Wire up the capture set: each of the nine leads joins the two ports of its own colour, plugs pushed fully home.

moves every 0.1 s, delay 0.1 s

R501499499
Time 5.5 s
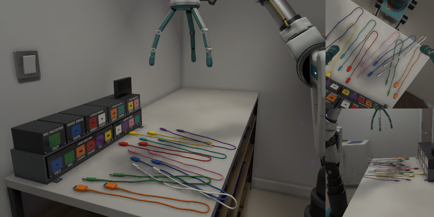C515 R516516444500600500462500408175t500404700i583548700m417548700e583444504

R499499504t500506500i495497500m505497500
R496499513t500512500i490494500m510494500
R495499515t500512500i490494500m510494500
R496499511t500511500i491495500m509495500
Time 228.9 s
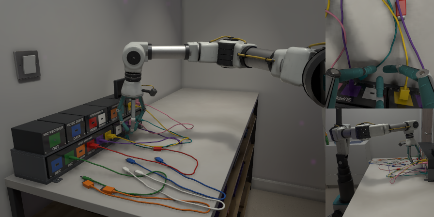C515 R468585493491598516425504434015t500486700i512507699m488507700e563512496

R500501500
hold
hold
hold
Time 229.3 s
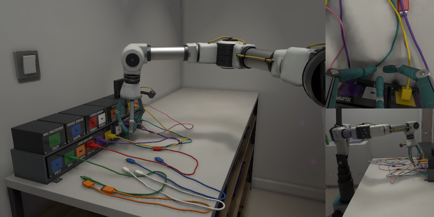C515 R467586494490598516425504434015t500486700i512507699m488507700e562513496

R500507499
R499516499
R499522499
R499521499
R500517499
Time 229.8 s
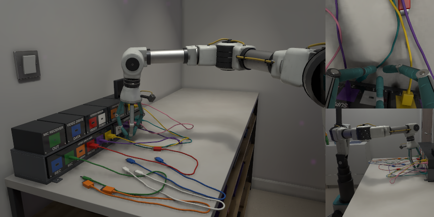C515 R466592494490598516425504434015t500486700i512507699m488507700e562515496

R501513498t500503500i498498500m503498500
R500510498t500505500i496497500m505497500
R501507498t500505500
R501507500t500505500i497499501m505497500
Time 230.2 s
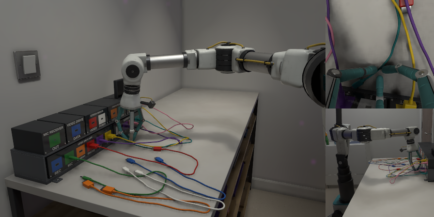C515 R466596493490598516425503434007t500490700i508504698m491505700e562517496

Rt500505500i498499501m505497500
Rt500505500i498499501m505497500
Rt500505500i498498501m505497500
R500505499t500506500i497498501m506497499
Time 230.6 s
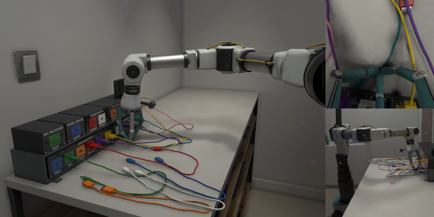C515 R467596494490598517425503434000t500492700i505504699m495503700e562517496

R500505499i497497501m506496499
R500504499t500507499i496497500
R501503499t500509499i495496500
R506503497i494496499
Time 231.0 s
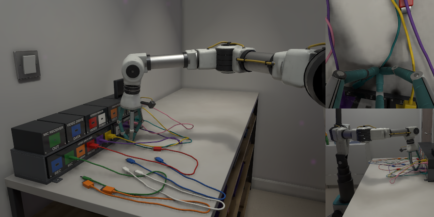C515 R466595494490598517425504434000t500493701i504503700m496502702e561517496

R513503495499499500500t500509496i492495496m511494495
R520503492499497500500t500514494i485490493m518490492
R525503492500495500500t500517493i481487491m523487489
R527502492500494500500t500517493
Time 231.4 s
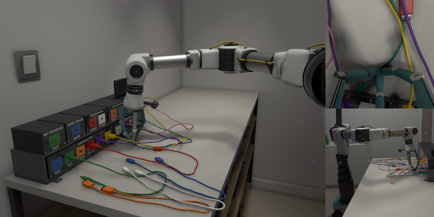C515 R471595492489598516427503432000t500495701i503504700m495503701e566517498

R528502493500493499500
R528502494500493499500
R527502496500493499500
R526502497500495499500
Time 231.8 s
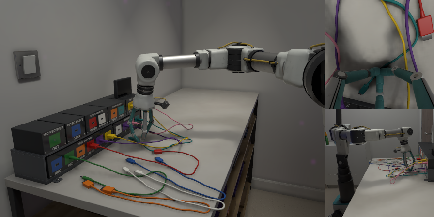C515 R479595490487598516433503426000t500495700i503504700m495503701e575517501

R523502498i483487492m522487490
R516502498t500510495i489491494m515491492
R509501498499499499500t500498498i501498498m502499496
R505501499t500490499i510503499m492504498
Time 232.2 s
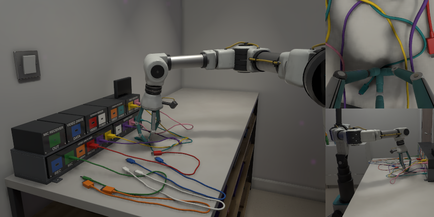C515 R485596490487598515434503425000t500495699i503504699m495502701e580518503

R503499499t500489500i511504500m491506499
R502496499t500489501i512505501
R501492499i511504502
R500483499t500499500i509503502
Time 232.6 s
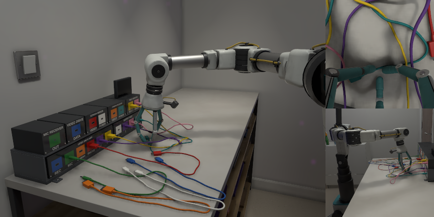C515 R485595490488598514435503424020t500482700i514508699m486508700e580517503

R500476499t500502499i503501500m502499499e501491500
R501478498t500507498i491495497m508495497e501491500
Rt500511497i483491495m514492495
Rt500498501i501501501m499501501
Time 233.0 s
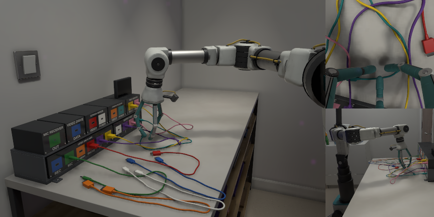C515 R485589490487598514435503424007t500489698i509505697m493504697e581515503

Rt500496502i504503503m493504503
R500499499
hold
hold
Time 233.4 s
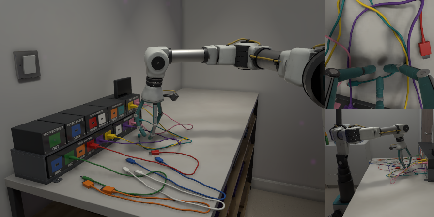C515 R485589490488598514435503424018t500485700i513508700m487508700e581514503

hold
hold
hold
hold
